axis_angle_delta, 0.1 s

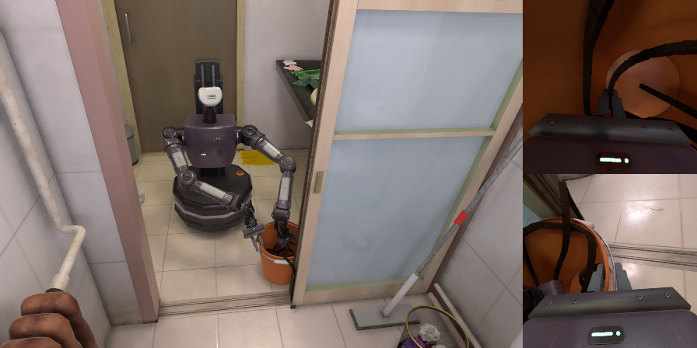R 601 235 241, 65 28 -71, 27 -95 -14, 20. L 513 413 121, 1 27 -96, 66 -73 -20, 4. Camera 1818 22 1556, -82 13 -56, 13 99 4

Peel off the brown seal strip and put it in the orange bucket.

right position: 0.0 0.0 0.1; rotation: 0.73 -0.67 0.16 0.3; gripper: 1.5
left position: -0.1 0.0 -0.1; rotation: 0.63 0.78 -0.03 0.4; gripper: 1.9
